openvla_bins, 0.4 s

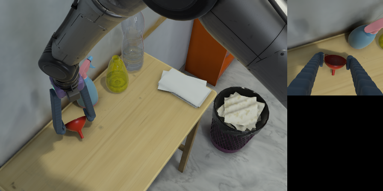R -238 86 1122, -12 43 90, 87 -40 30, 81. Camera 1028, 3 -59 -81

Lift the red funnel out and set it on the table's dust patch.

128 136 139 127 130 128 142
